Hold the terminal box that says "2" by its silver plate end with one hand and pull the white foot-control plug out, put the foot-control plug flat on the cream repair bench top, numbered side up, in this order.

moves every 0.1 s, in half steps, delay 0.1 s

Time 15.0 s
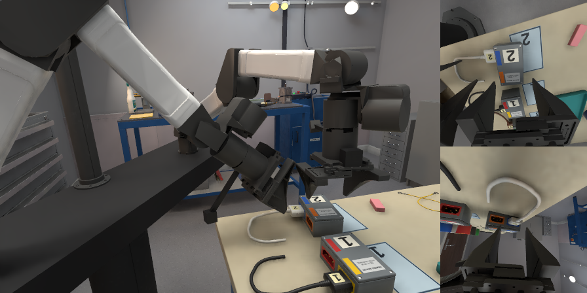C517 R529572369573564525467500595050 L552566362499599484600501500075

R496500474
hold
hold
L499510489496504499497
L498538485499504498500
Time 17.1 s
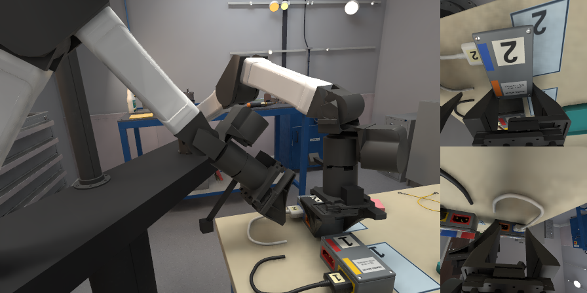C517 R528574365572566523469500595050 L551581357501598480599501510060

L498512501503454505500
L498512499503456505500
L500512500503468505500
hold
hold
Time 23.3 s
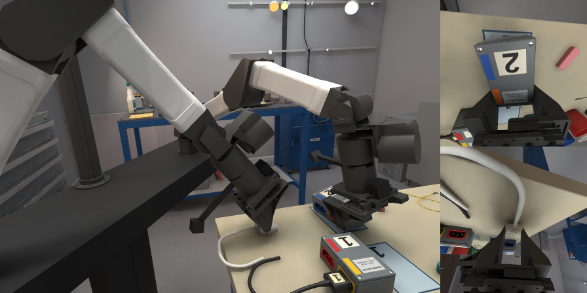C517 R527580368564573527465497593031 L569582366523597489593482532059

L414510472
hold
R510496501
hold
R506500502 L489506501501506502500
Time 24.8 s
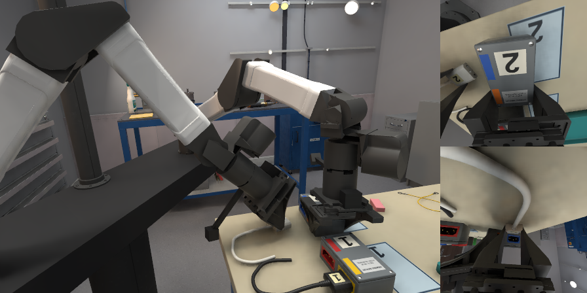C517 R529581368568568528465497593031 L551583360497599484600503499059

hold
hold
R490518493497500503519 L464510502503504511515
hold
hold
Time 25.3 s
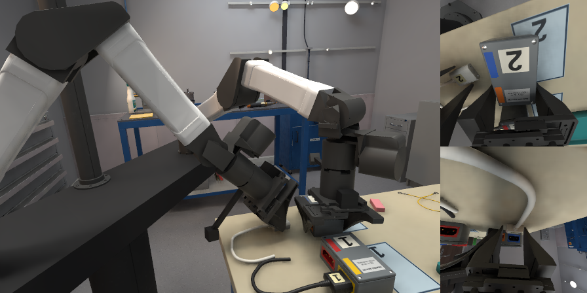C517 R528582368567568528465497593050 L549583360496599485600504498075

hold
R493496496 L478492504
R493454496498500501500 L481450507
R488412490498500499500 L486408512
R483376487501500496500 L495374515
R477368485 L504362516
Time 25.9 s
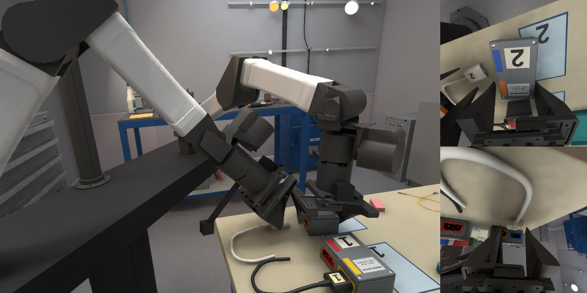C517 R526573367566570527465497594050 L547574362491599488600508497074

R468386482502500492500 L508372521
R465426479 L508400521
R472466483 L505438516
R481490486 L502464507
hold
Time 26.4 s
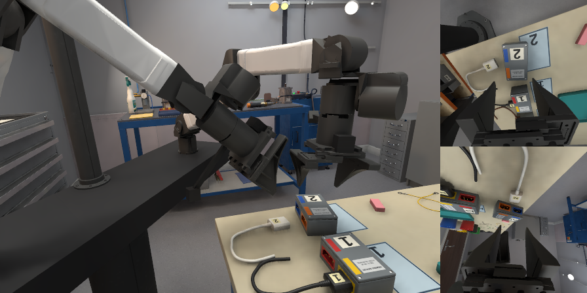C517 R522557365569567528465497593050 L549558365492599486600507497074

hold
hold
hold
hold
hold
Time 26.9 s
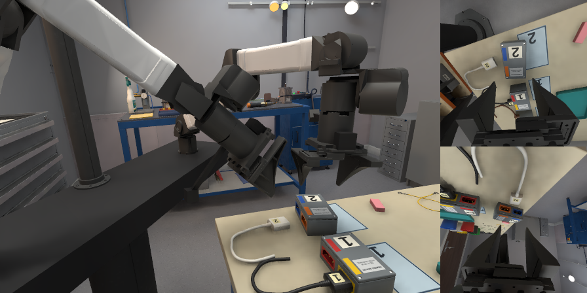C517 R521558365568567528465497594050 L549558365493599486600507497074

hold
hold
hold
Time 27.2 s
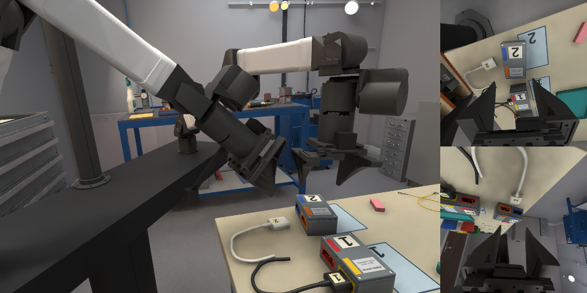C517 R521558365568567528465497594050 L549558365493599486600507497074

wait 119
R497492497
done
